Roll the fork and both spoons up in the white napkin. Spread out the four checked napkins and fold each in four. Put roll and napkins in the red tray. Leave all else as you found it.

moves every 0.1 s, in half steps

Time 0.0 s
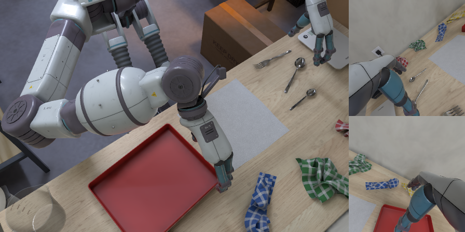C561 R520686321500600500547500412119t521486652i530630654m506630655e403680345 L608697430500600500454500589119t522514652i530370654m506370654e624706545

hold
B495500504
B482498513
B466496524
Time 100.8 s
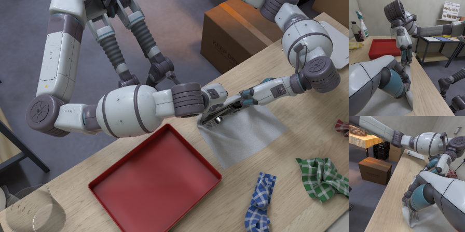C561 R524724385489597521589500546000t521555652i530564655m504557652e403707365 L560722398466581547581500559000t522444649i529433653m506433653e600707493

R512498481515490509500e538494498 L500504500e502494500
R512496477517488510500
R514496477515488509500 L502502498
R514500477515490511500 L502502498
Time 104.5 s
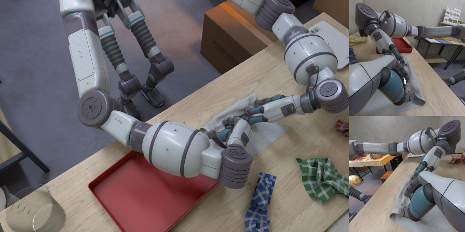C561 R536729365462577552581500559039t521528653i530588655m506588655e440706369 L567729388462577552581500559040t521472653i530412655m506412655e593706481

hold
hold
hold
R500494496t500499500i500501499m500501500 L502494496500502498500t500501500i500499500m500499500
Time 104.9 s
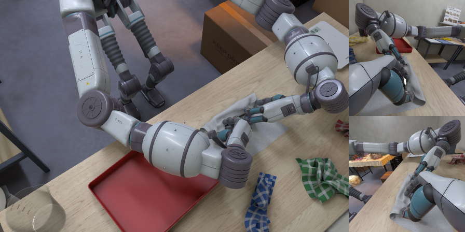C561 R536729365462577552581500559040t521528653i530588655m506588655e440706369 L567729388462577552581500559040t521473653i530412655m506412655e593706481

R501488492498500498500t500495500i500505499m500505500 L505488494498502498500t500504500i500495500m500495500
R503484488496500496500t500494500i500506500m500506500 L507482491496502496500t500506500i500494500m500494500
R503484484492500495500 L511482491494500495500
R504482482491500493500 L511480489491500493500
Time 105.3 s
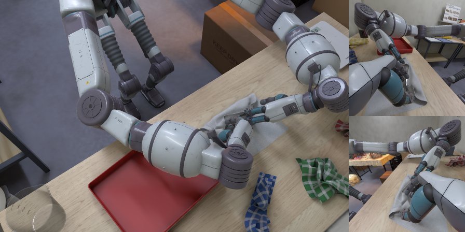C561 R537727363464579549581500559051t521522653i530593655m506594655e441704369 L569726386464579550581500558051t521478653i530406655m506406655e593704479

R504484480489500493500 L513484489489500491500
R504486478487500491500 L517484486485500489500e508476503
R504486474481500486500 L520484484481500486500e511474507
R503484468478500482500 L524484482477500484500
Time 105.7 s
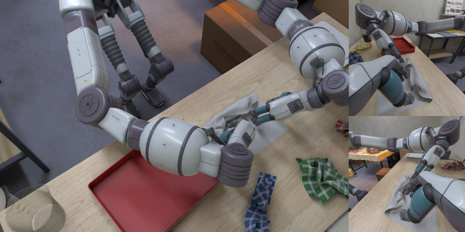C561 R538724359468585543581500559052t521522653i530594655m506594655e439700367 L572724383470585543581499558052t521478653i530406655m506406655e594699480

R503484466474500481500 L524484482474500481500
R503486464472500479500e469480489 L524486480472500479500
R505486466472500479500 L526486480472500479500
R503488468474500479500 L524488482474500481500
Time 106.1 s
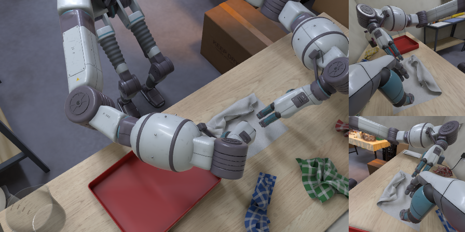C561 R539721350482596523581501559052t521522653i530594655m506594655e434696365 L578721378484596524581499559052t521478653i530406655m506406655e597696484

R503492472476500482500 L522490484476500482500
R502494476479500484500 L517494488479500484500
R502494480485500489500 L513494491483500488500
R501496490493500493500 L507498495
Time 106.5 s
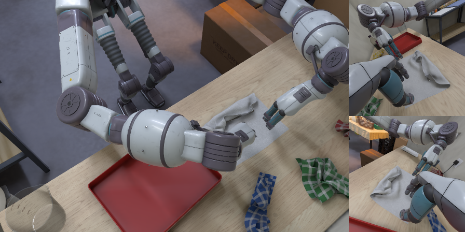C561 R540720344493599508581501559052t521522653i530594655m506594655e429696364 L582719374494599509581499558052t521478653i530406655m506406655e599696488

L504500498496500498500
hold
hold
R500500500498506500500 L500500500500496500500
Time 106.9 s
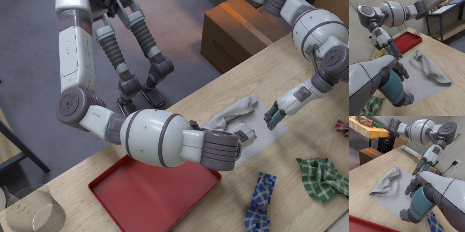C561 R540719343494600507581500559052t521522653i530594655m506594655e428696364 L583719374496600507581499559052t521478653i530406655m506406655e599696488

R500502500498512500500 L500500500498490500500
R500502500498516498500 L500500500498484498500
R502500500498518498500 L500500498498480498500e512498523
R502500500498522500500e474498496 L500500498498478498500
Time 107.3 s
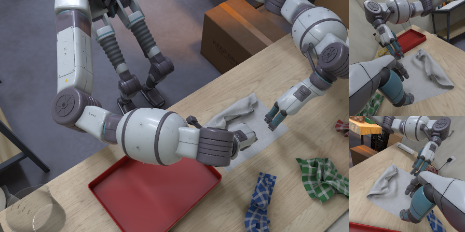C561 R541720343496600506586500550052t521522653i530594655m506594655e424697364 L583719374496600506575499567052t521478653i530406655m506406655e601696492

R500502498496524500500 L502500498498476498500
R502500498496526498500 L500500498498474498500
R502500500496528498500 L498502498496472498500
R502502500496530498500 L500502498496470498500
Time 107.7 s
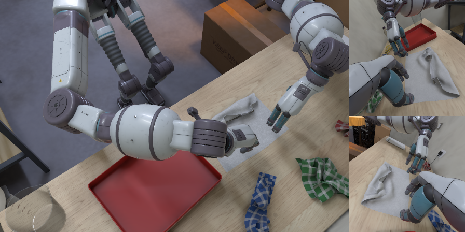C561 R541720343497600505594501533052t521522653i530594655m506594655e418697363 L583719373497600504560498580052t521478653i530406655m506406655e603697497

R502502500496532498500 L500502498496470498500
R502502500498532498500 L500502498498468498500
R502502500498532498500e474494498 L500502498498468498500e511492527
R504504500496532500500 L498502498496468498500
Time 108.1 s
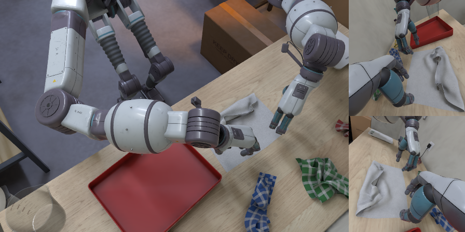C561 R542720343499600503600501510052t521522653i530594655m506594655e413697363 L583720373498600503540498591052t521478653i530406655m506406655e605696502

R502502498496534500500 L500502498496466496500
R504502500496534498500 L500502498498466498500
R502502498498532498500 L500502496498468498500
R502504498498530500500 L500504496498468498500
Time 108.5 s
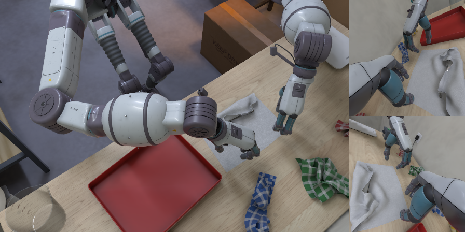C561 R542721343500600501599500485052t521522653i530594655m506594655e409696363 L583721372499600501517499599052t521478653i530406655m506406655e607696505

R504504498498530500500 L500504496498470498500
R506504501498530500500e496492500 L500504496500470498500
R504506500498530500500 L500506496500470498500
R504510500498532500500 L496510496498470500500
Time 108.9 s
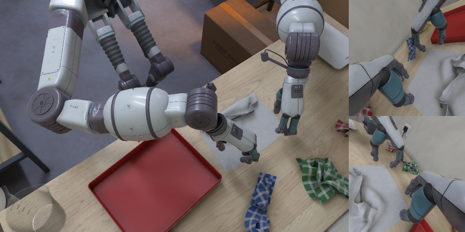C561 R543722342500600500593500464052t521522653i530594655m506594655e409695363 L583721371500600501494499600052t521478653i530406655m506406655e607695505

R506516501500534500500 L498514496498468500500e500498498
R508516501500532500500 L501516494500468498500
R506516499500530500500 L499516494500470498500
R504514498498524502500 L498516496500474500500
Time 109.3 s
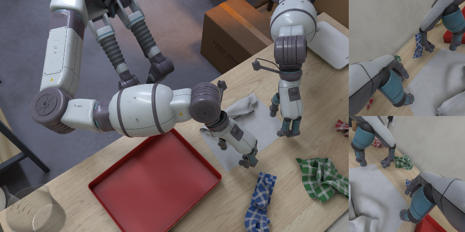C561 R545725342500600501582500443052t521522653i530594655m506594655e411696363 L583725370500600500472500596052t521478653i530406655m506406655e606695504

R504512500498518502500 L498512498500482500500
R504506502498510500500 L498506498500490500500
hold
R500500500500500500500
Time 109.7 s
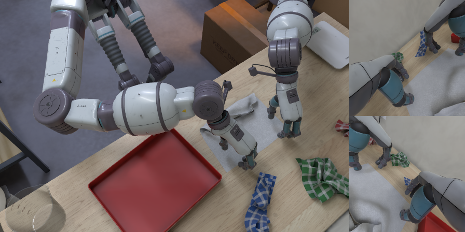C561 R545727342500600500577500436052t521522653i530594655m506594655e412697363 L583726370500600500463500593052t521478653i530406655m506406655e606696503

hold
R500500500 L500500500
R498506502e496496500 L500506500
R498512504 L500512500
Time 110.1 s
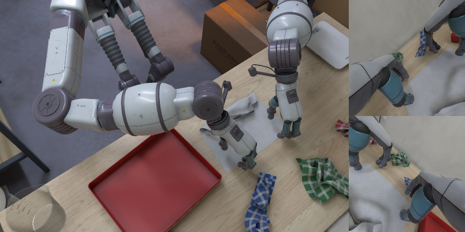C561 R545727342500600500577500436052t521522653i530594655m506594655e412696363 L583727369500600500463500593052t521478653i530406655m506406655e606696503

R497518506 L500518498
R498522504 L500520498
R498520502 L500520500
R500516502 L500516500
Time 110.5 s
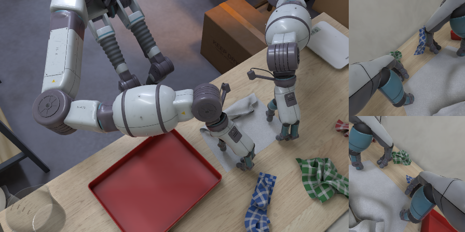C561 R544731343500600500577500436052t521522653i530594655m506594655e411698363 L583731369500600500463500593052t521478653i530406655m506406655e606698503

R500512502 L500514500
R500510500 L500510500
hold
hold
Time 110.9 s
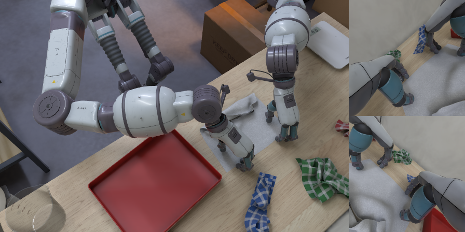C561 R544733343500600500577500436052t521522653i530594655m506594655e411699363 L583733369500600500463500593052t521478653i530406655m506406655e605699503

hold
L500500500
R500504500 L500504500
R500506500 L500506500
R500508500i500501500 L500508500
hold
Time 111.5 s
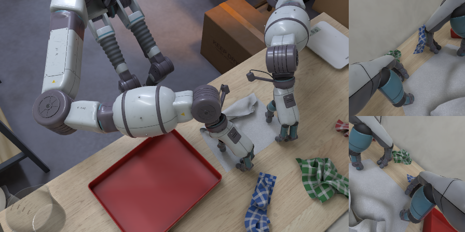C561 R544733343500600500577500436052t521522653i530594655m506594655e411700363 L583733369500600500463500593052t521478653i530406655m506406655e605699504

hold
hold
Ri501501500 L500510498
Li500501499
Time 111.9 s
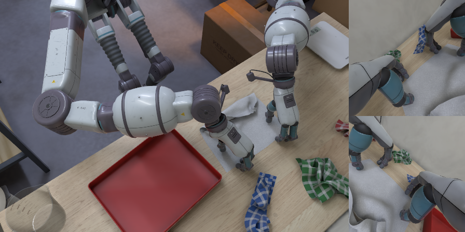C561 R544733343500600500577500436052t521522653i530594655m506594655e411700363 L583733369500600500463500593052t521478653i530406655m506406655e605699503

R502510500 L500508500
Rt501500501
hold
R500508498 Lt501500500i500499501
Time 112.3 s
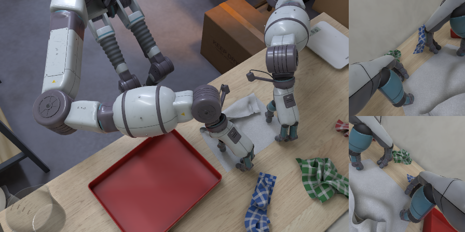C561 R544733343500600500577500436052t521522653i530595655m506594655e411699363 L583733369500600500463500593052t521478653i530407654m506405655e605699503

hold
Rt501499500i499500500
hold
hold
R500510500t500504500i500497500m500496500 Lt500497500i500504500m500504500
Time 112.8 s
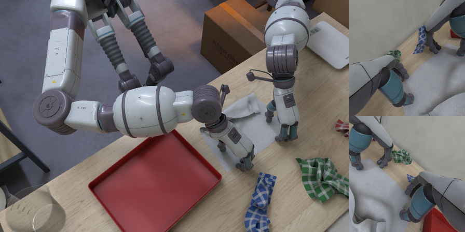C561 R544733343500600500577500436052t521522653i530595655m506594655e411699363 L583733370500600500463500593052t521478653i530406655m506405655e605699504

R498508502t500505500i500495500m500495500 L500510500t500495500i500506500m500505500
R498508502m500495500 L500510502m500505500
R498510502t500505500i500495500m500495500 L500510504i500506500m500505500
R498510502t500505500i500495500m500495500 L500510504t500496500i500506500m500505500
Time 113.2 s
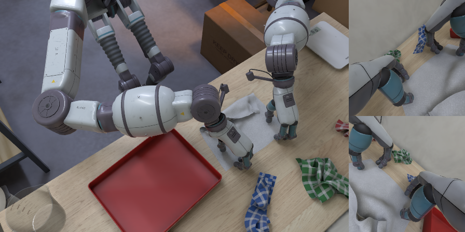C561 R544733344500600500577500436044t521525653i530590655m506589655e410700363 L582733370500600500463500593045t521476653i530410655m506411655e606700504

R498510502i500495500m500495500 L500508504t500496500i500507500m500505500
R496508502t501505500i500495500m500495500 L500510504t500496500i500507500m500505500
Rt501506500i500495500m500495500 L500510504t501496500i500507499m500505500
R496510500i500495500m500495500 L500510504t501495500i500508499m500505500
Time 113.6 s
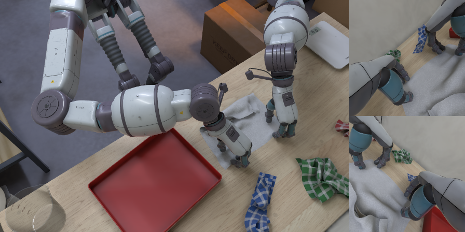C561 R543733345500600500577500436034t521529654i530584655m506582655e410700363 L582733371500600499463501593035t521472653i530416655m506417655e606700505

R498510500t501506500i500495500m500495500 L500510504t501495500m500505500
R498508502t501506500i500495500m500495500 L500510504t500495500i500505500m500505500
R498508502t501506500i500495500m500495500 L500510504t500495500i500504500m500505500
R496510500t501507500i500495500m500495500 L500510504t500495500i500505500m500505500
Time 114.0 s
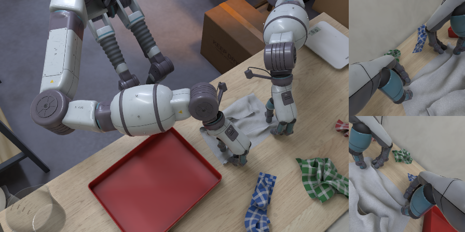C561 R542733345500600500577500436022t521534654i530578655m506575655e409700363 L581733372500600500463500593022t521467653i530425655m506424655e606700505

R496510500t501507500i500494500m500495500 Lt501495500i500505500m500505500
R496510502t500508499i500494500m500494500 L502510502t501494500i500505500m500505500
Rt500508499i500494500m500494500 L502510504t501494500i500505500m500505500
R500510500t500508499i500494499m500494499 Lt501493500i500505500m500505500
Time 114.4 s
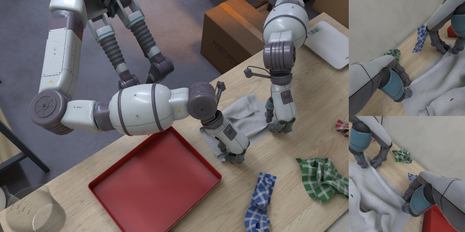C561 R542733346500600500577500436010t521540654i530571655m506569655e408700363 L581733373500600500463500593013t521463654i530430655m506430655e606700506

Ri500494500m500494500 L502510500t500493500i500505500m500505500
Rt500506500i500494500m500495500 Lt500492500i500506500m500506500
Rt500506500i500494500m500496500 Lt500491499i500506499m500506499
R500510498t500506500i500495499 Lt500490499
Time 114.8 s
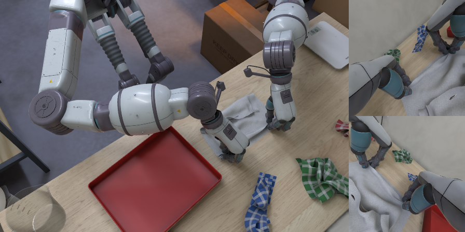C561 R541733346500600500577500436000t521546654i530565655m506562655e408700363 L581733373500600500463500593000t521457654i530437655m506438655e606700506

Rt500507500 Lt500490499m500502500
Rt501510497i500492497m500497499
Rt502523491i499483493m501493496 Lt501493498i500502499
Rt504534484i498476489m501489494 Lt502481494i499511496m500505497
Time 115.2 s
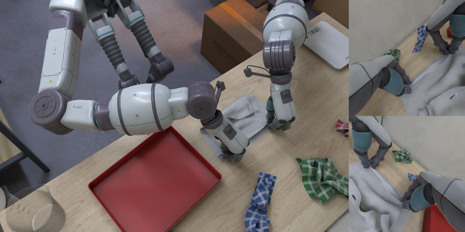C561 R541733346500600500577500436000t521548655i530564655m506561655e408700363 L581732373500600500463500593000t521454655i530436655m506439655e606700506

Rt505537483i498474488m501489494 Lt504469488i498519492m501509495
Lt505460482i498525488m501511493
L504510498
hold
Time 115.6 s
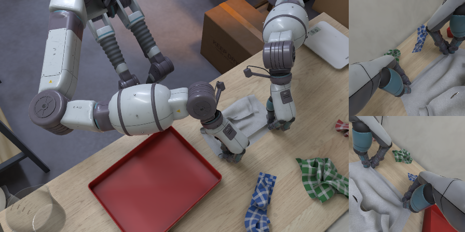C561 R541733346500600500577500436000t520549654i530563655m505559654e408700363 L581733373500600500463500593000t520454655i529437655m506440654e606700506

hold
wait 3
R500504498 L502506498
R500500498 L502500500
R500494498 L500494500
